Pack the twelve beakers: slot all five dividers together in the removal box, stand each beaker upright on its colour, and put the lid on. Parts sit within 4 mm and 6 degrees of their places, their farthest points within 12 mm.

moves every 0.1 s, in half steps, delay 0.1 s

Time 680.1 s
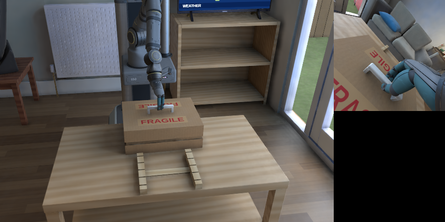C530 R491668544500600500518500402010t513527604i517549605m503549605e481567626

hold
hold
hold
R498506501
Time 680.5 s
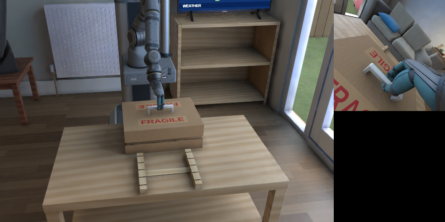C530 R491668544501600499518499402010t513527604i517549605m503549605e479566625

R498514501
R498520501e503508487
R500520500t500509498i500494499m500497499e510510488
R499514498t500503499i500498499m500499499e510508493
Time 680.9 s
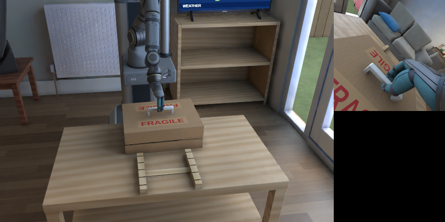C530 R491670544501600499518499402010t513527604i517549605m503549605e479567624

R499508498t500499500i500501500m500501500e509506495
R500504500t500499500e504502498
Rt500498500i500502500m500502500
Rt500498500i500503500m500503500
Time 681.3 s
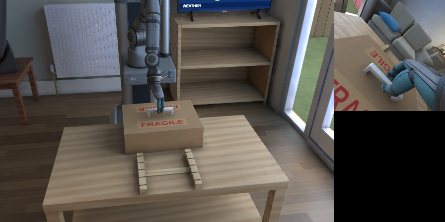C530 R491672544501600499518499402013t512525604i517551605m503551605e481568623

Rt500494500i500508500m500508500
Rt500493500i500509500m500510500
Rt500495500
Ri501504500
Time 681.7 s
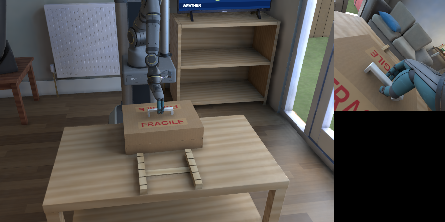C530 R491672544501600499518499402027t512519604i517559605m503559605e481568623

R498492501t500497500i501504500m500503500
R500472500t500492500i501508500m501508500e482486514
R498444501t500487500i500513500m501513500e503480537
R496416506t501483500i500516500m500516500e518474563
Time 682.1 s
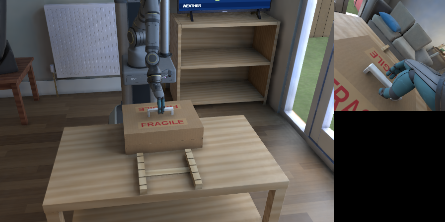C530 R492670544501600499519499402039t512514604i518565605m503566605e480567624

R496398518t501481500i500518500m500517500
R495390530t500483499i500513500m500516500
R493394535t500489499
R490410534i500504499
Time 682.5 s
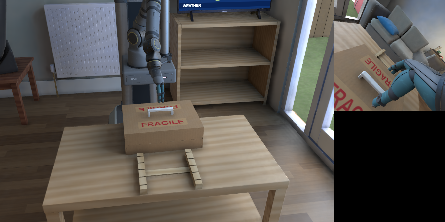C530 R491653547501600499519498402081t513492604i518586605m503586605e482562636

R491434527i500503499
R495462516
hold
hold
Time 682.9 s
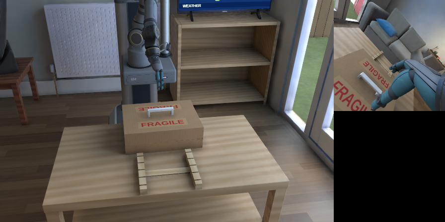C530 R490642552501600499518499402081t513490603i518589604m504589605e478558646

hold
hold
hold
hold
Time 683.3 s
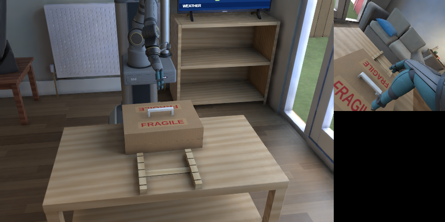C530 R490642552501600499518499402081t513490603i518589604m504589605e478558646

hold
hold
hold
hold
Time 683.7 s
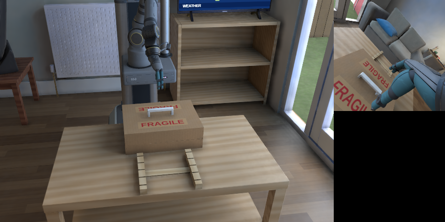C530 R490642552501600499518499402081t513490603i518589604m504589605e478558646

done
